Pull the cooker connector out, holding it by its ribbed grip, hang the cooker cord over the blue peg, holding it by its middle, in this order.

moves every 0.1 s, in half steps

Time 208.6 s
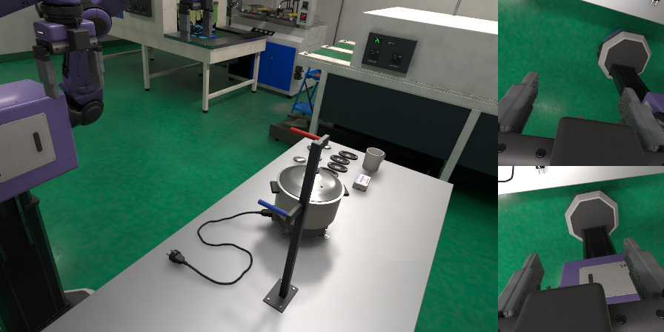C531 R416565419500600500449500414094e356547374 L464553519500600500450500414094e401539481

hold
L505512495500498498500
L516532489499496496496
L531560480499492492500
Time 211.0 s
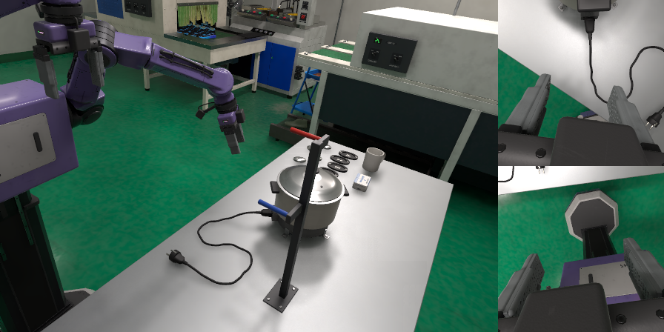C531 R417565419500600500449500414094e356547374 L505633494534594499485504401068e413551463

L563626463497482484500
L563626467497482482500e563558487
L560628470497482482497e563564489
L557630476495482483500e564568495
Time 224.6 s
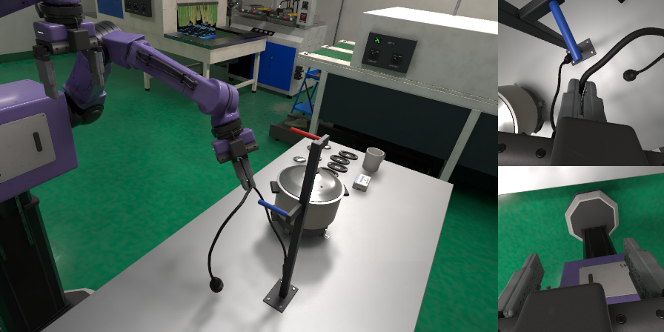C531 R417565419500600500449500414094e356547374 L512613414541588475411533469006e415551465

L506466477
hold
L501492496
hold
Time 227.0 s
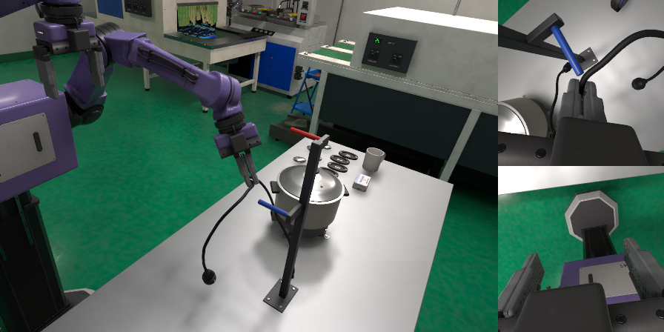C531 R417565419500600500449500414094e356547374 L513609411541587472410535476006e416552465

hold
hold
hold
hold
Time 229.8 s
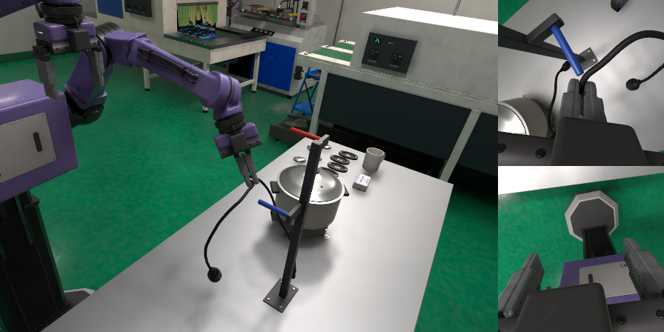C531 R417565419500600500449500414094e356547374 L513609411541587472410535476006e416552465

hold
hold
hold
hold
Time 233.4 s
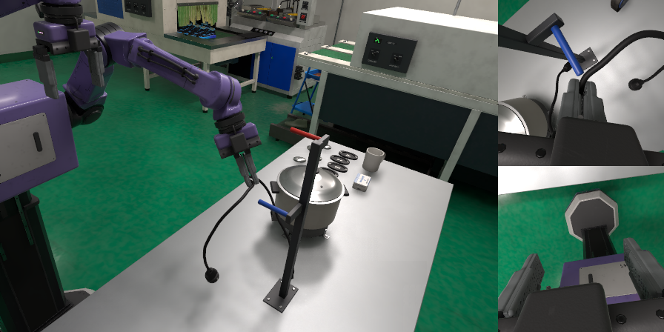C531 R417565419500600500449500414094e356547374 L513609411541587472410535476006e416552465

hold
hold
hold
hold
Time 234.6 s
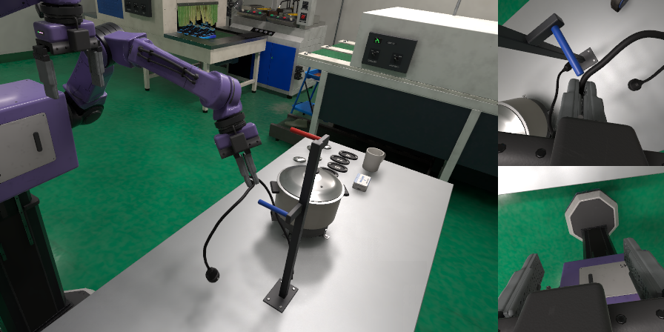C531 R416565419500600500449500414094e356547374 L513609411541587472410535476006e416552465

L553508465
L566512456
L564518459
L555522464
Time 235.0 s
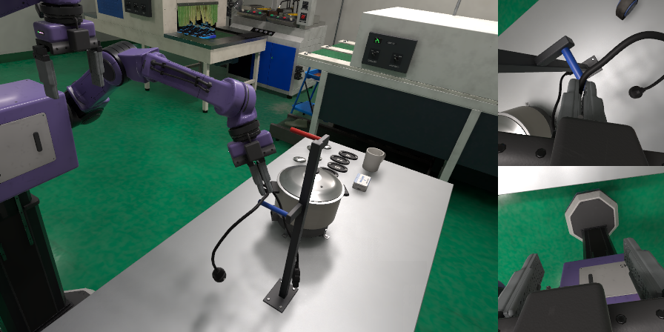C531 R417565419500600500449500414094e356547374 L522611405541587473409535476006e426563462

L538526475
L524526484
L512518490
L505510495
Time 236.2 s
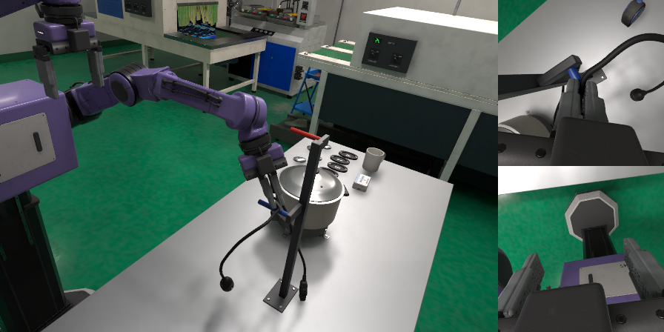C531 R417565419500600500449500414094e356547374 L527615401542587472410536476020e432573460

hold
hold
L498498500500500500509
L493484505
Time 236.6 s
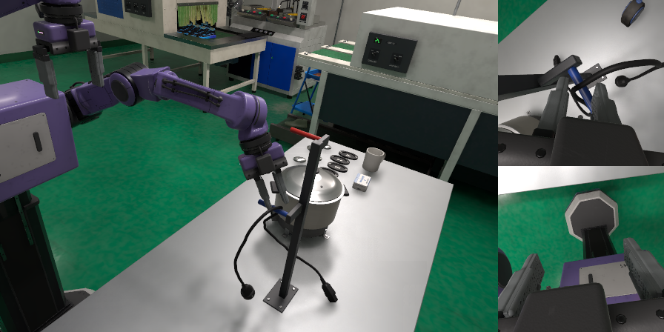C531 R416565419500600500449500414094e356547374 L527615401541587472410535476029e433573460

L485466509500500500512
L471448519
L452444530500500500513
L429446545
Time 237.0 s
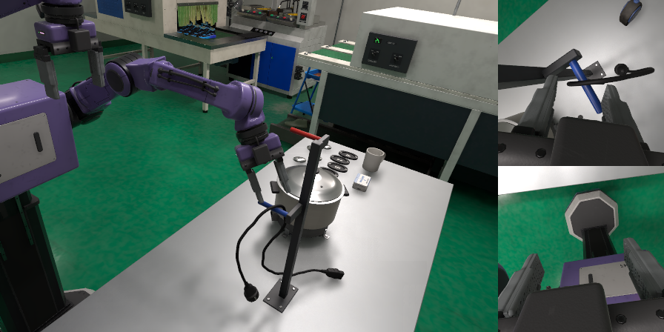C531 R417565419500600500449500414094e356547374 L524609404541587472410536476054e428565462

L410456558500500500511
L403464563e395398538
L405470563500500502505
L422478554
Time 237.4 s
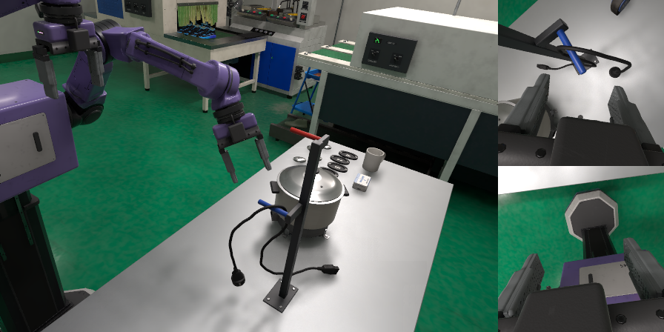C531 R416565419500600500449500414094e356547374 L510603413542586471410536476070e413548468

L442484540
L466492524
L484496511
hold
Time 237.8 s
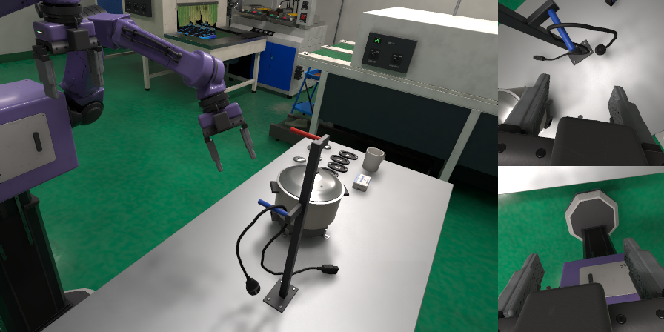C531 R416565419500600500449500414094e356547374 L503601418542586471410536476070e405543471

L498500500
hold
hold
hold
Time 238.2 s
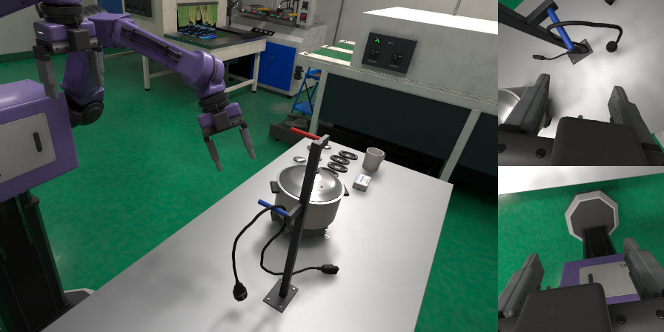C531 R416565419500600500449500414094e356547374 L502601418541587472409535476070e405543471

hold
hold
hold
hold
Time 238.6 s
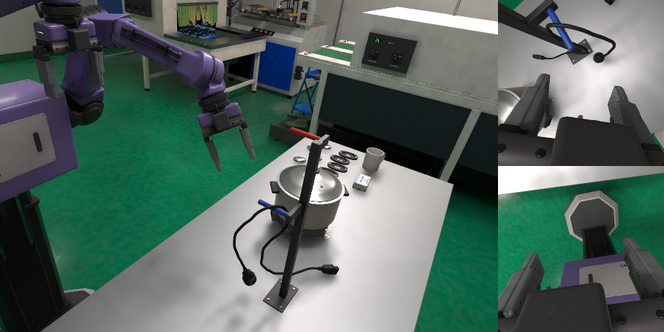C531 R417565419500600500449500414094e356547374 L503601418541587472409535476070e405543471

hold
hold
hold
hold
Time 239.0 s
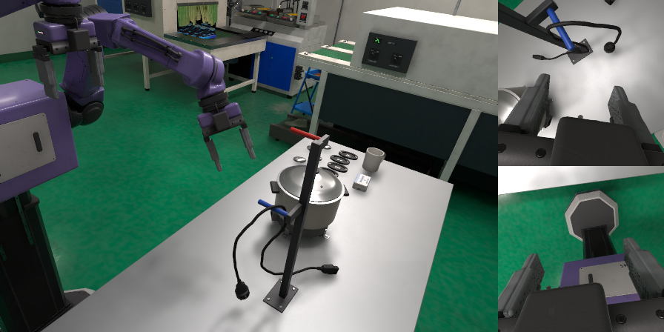C531 R416565419500600500449500414094e356547374 L502601418541587472409535476070e405543471

hold
hold
hold
hold
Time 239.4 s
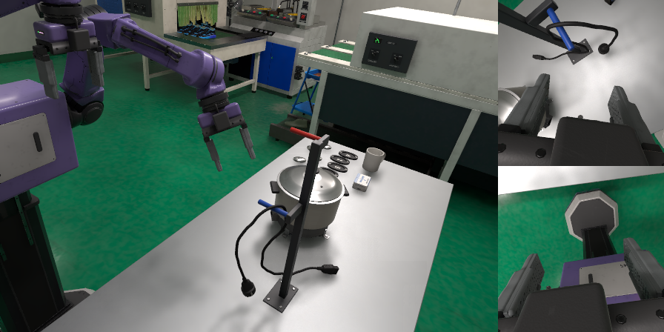C531 R416565419500600500449500414094e356547374 L503601418541587472409535476070e405543471

hold
hold
hold
hold
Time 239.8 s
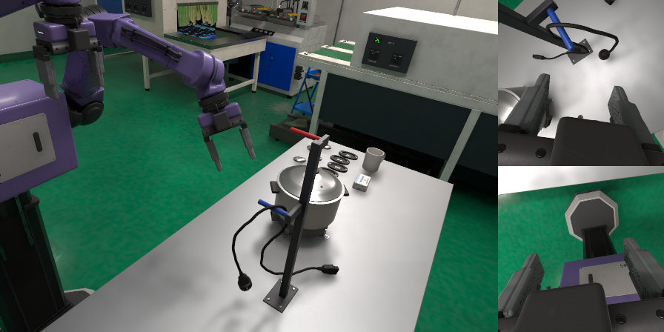C531 R416565419500600500449500414094e356547374 L503601418541587472409535476070e405543471

hold
hold
hold
hold
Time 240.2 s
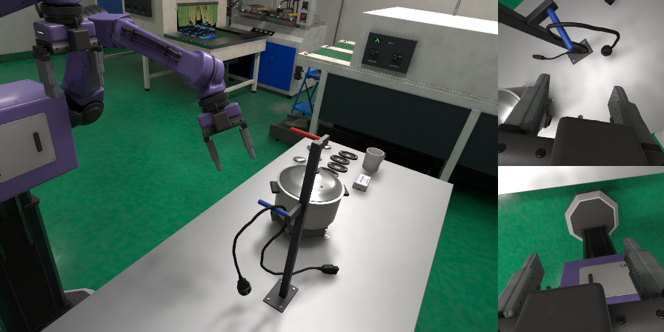C531 R416565419500600500449500414094e356547374 L503601418541587472409535476070e405543471

hold
hold
hold
hold
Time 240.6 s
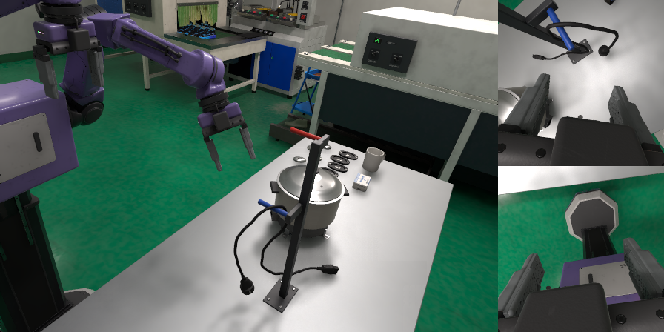C531 R416565419500600500449500414094e356547374 L503601418541587472409535476070e405543471

hold
hold
hold
hold
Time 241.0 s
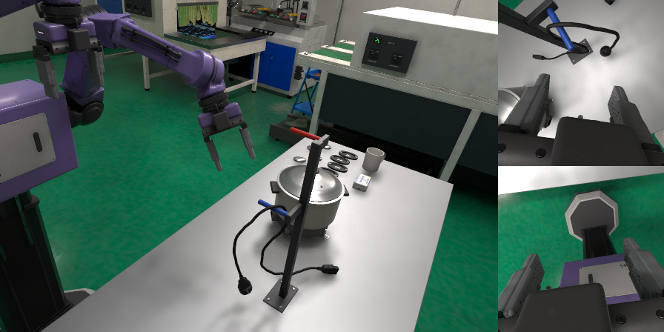C531 R416565419500600500449500414094e356547374 L503601418541587472409535476070e405543471

hold
hold
hold
hold
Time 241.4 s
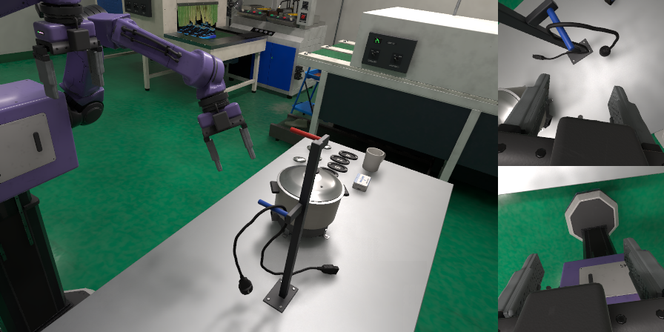C531 R416565419500600500449500414094e356547374 L503601418541587472409535476070e405543471

hold
hold
hold
hold
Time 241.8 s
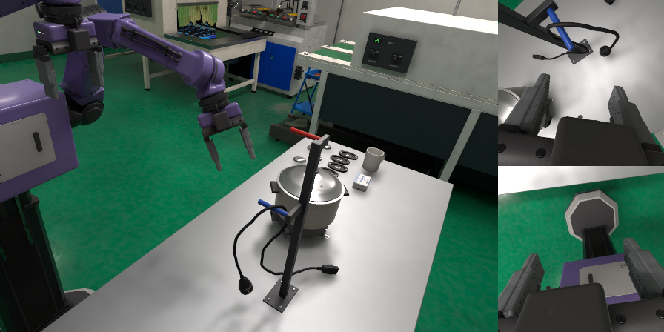C531 R416565419500600500449500414094e356547374 L503601418541587472409535476070e405543471

done
